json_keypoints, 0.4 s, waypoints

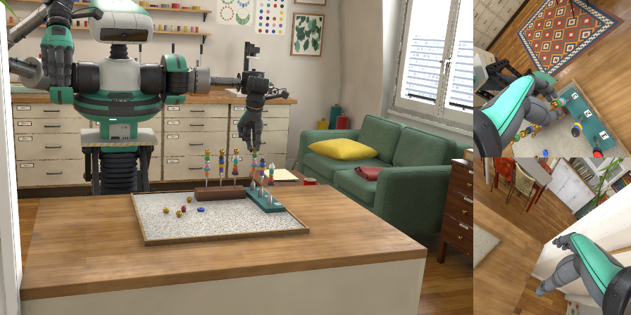R 575 -176 424, 0 0 -100, 100 0 0, 96, tips 15 -12 123, 21 106 124, 4 106 125, -13 107 122, -28 104 102. L 391 428 182, 34 -1 -94, 94 -3 34, 25, tips 17 -27 124, 24 -67 125, 6 -67 125, -10 -41 60, -22 -40 54. Base. Camera 1923 -144 563, -92 30 -25, 30 95 5
{"right": {"points": [575.1, -175.7, 544.0, 517.0, -175.9, 424.1, 633.0, -176.1, 424.0], "thumb": [14.9, -12.0, 123.1], "index": [21.1, 105.7, 124.2], "middle": [3.9, 106.3, 125.3], "ring": [-12.5, 106.7, 121.6], "little": [-28.2, 104.4, 102.2]}, "left": {"points": [350.3, 429.3, 294.5, 412.0, 427.1, 189.1, 369.8, 428.3, 174.0], "thumb": [17.0, -26.9, 124.2], "index": [24.1, -66.9, 125.1], "middle": [5.8, -66.8, 124.9], "ring": [-10.0, -40.8, 60.0], "little": [-21.9, -40.3, 54.3]}, "base": [0.0, 0.0, 0.000]}

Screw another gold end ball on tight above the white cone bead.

{"right": {"points": [574.9, -175.5, 544.1, 517.1, -175.6, 424.0, 633.1, -175.7, 424.1]}, "left": {"points": [353.1, 420.9, 314.3, 414.4, 423.2, 208.8, 372.8, 421.7, 193.9], "thumb": [15.3, -27.2, 124.1], "index": [24.1, -65.9, 125.1], "middle": [6.4, -66.1, 125.2], "ring": [-9.9, -40.3, 65.6], "little": [-20.9, -39.5, 58.4]}, "base": [0.3, -0.2, -0.001]}
